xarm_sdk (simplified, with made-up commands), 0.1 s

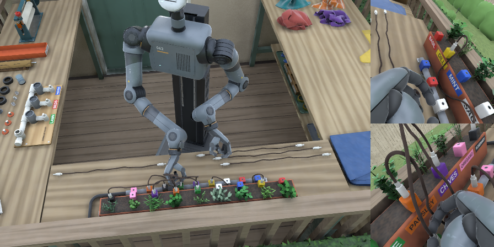R 597 189 60, 41 72 -55, 76 -61 -22, 0, tips 17 35 108, 25 54 109, 6 44 72, -13 40 65. L 440 323 115, 85 4 -53, 23 -92 31, 8, tips 17 -29 107, 25 -63 109, 6 -44 75, -13 -40 66. Base. Camera 1218 467 1412, -56 -22 -80, -33 94 -3
right.set_servo_cartesian([597.4, 189.4, 59.6, -158.2, -53.4, 33.7])
right.set_gripper_position(0)
right.move_thumb(16.9, 35.1, 107.6)
right.move_index(24.5, 53.6, 108.7)
right.move_middle(5.6, 44.0, 72.3)
right.move_ring(-13.1, 40.1, 64.5)
left.set_servo_cartesian([440.1, 322.9, 115.0, 149.5, -52.4, 39.0])
left.set_gripper_position(68)
left.move_thumb(17.4, -29.3, 107.4)
left.move_index(25.4, -63.3, 108.8)
left.move_middle(5.6, -43.7, 74.9)
left.move_ring(-13.1, -40.0, 66.4)
base.move(0.0, 0.0, 0.0)

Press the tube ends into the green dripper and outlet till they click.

right.set_servo_cartesian([597.6, 186.8, 44.1, -158.4, -53.0, 33.8])
right.set_gripper_position(5)
right.move_thumb(19.4, 49.9, 99.7)
right.move_index(23.6, 39.3, 99.8)
right.move_middle(5.6, 44.0, 69.4)
right.move_ring(-13.1, 40.1, 61.6)
left.set_servo_cartesian([440.8, 323.0, 114.6, 149.6, -52.4, 39.0])
left.set_gripper_position(66)
left.move_thumb(17.4, -29.2, 107.5)
left.move_index(25.6, -63.3, 108.8)
left.move_middle(5.6, -43.9, 74.8)
left.move_ring(-13.3, -40.3, 66.3)
base.move(-0.2, 0.0, 0.0)
